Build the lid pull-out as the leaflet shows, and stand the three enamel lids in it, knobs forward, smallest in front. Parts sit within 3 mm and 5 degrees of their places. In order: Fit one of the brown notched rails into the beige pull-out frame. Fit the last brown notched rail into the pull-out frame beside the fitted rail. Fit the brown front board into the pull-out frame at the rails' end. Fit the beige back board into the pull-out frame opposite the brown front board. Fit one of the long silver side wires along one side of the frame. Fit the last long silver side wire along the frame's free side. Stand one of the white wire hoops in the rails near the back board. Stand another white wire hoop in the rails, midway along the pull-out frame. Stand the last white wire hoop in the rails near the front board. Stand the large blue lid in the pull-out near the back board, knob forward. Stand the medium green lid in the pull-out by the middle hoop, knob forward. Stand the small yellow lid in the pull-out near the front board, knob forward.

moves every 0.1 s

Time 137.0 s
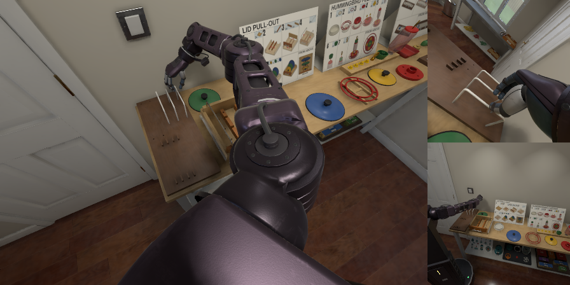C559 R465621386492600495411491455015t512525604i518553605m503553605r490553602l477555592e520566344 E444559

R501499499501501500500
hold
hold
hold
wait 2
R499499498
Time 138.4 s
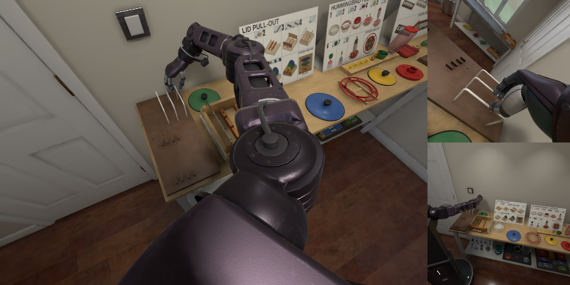C559 R465622386492600496411491456015t512525604i518553605m503553605r490553602l477555592e520566344 E444559

R500524497
R500518498
R500511498500500499500
R500506498
hold
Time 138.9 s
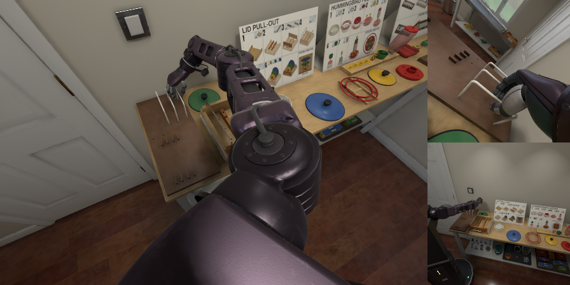C559 R465631385492600496411491456015t512525604i518553605m503553605r490553602l477555592e516571343 E444559

hold
hold
Rt500504500i500495500m500496500r500495500l500495500
hold
Rt500504500i500494499m500496500r500495500l500494500
Rt500504500i500494499m500495500r500495500l500494500
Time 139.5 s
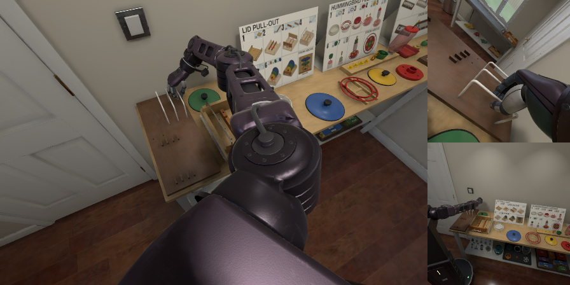C559 R465631385493600496411492456007t512529604i518548605m503549605r490548602l476550592e515571343 E444559

Ri500495500r500495500l500494500
Rt500504500m500495500r500495500
Rt500504500i500497500m500496500
Rt500504500
Rt500501500m501500500r500497500
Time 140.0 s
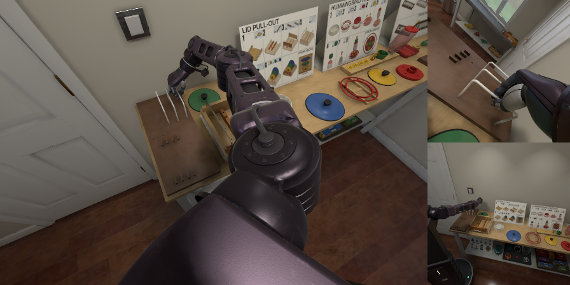C559 R465631385493600496411492456000t512533605i518543605m503542605r490542602l476544592e515571343 E444559

Rt501504498i499497499m500500499r500496500l501499500
Rt501505498
Rt501506498i499497499m500498500r500498499
Rr500498499l500499499
R500498498
R500492498
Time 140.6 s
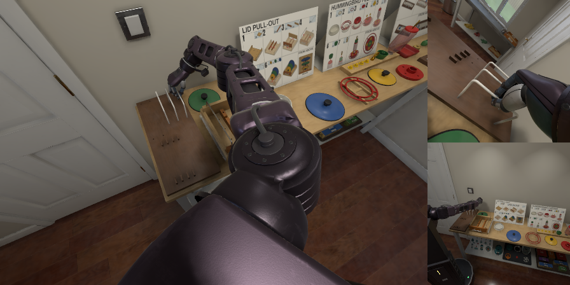C559 R465631385493600496411492456000t513534604i517542605m503541605r489540603l476544592e515571343 E444559

R500483498
R500470498
R501459498
R503451498500502500500e522474504
R505448498500504500500
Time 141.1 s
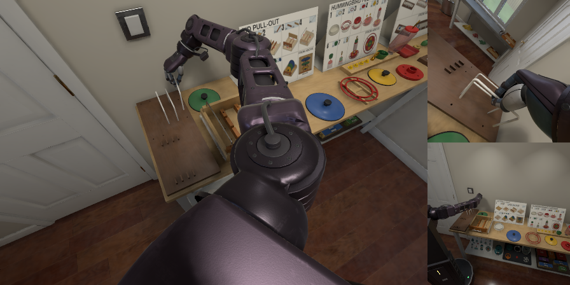C559 R465613385493600496410492458000t513534604i517543605m503541605r490538602l477543591e524563345 E444559

R510454496500508500500
R515462496500511500500
R522474495499516500500
R526483494499519500500
R530490493499522500500
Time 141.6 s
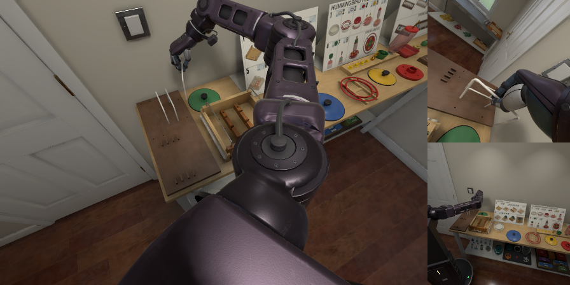C559 R475598384492600498402492482000t513534604i517543605m503541605r490538602l477543591e543554343 E444559

R531494493499523500500
R532496493499524500500
R532497493500524500500
R532498493500524499500
R531498493499524499500
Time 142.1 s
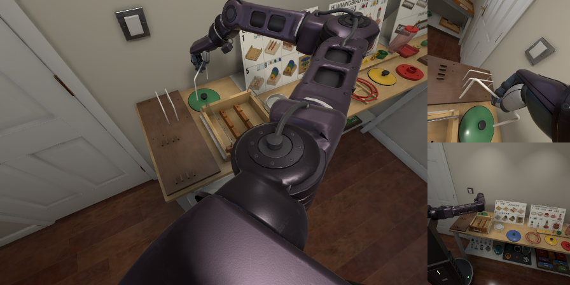C559 R492597381493600501403493524000t513534604i517543605m503541605r490538602l477543591e564548333 E444559

R531500494499524500500
R531501494499524500500e527491477
R532502494499524500500
R531502494499525500500
R531504493499524499500
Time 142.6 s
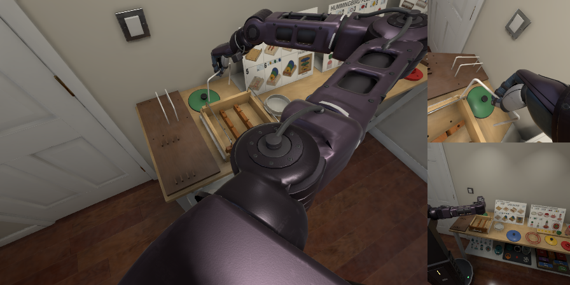C559 R508598379493600502423493563000t513534604i517543605m503541605r490538602l477543591e577543321 E444559

R529506494499523499500
R525512495499521500500
R521520496499518500500
R515529497499513500500
R510536497500509499500
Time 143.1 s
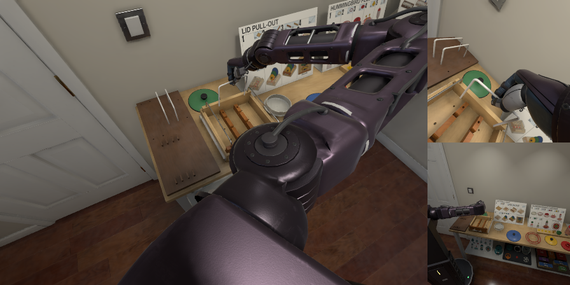C559 R520608377495600503445495584000t513534604i517543605m503541605r490538602l477543591e582539315 E444559

R504536498
R500531499
R499522499
R499513499
R499505499500500500500
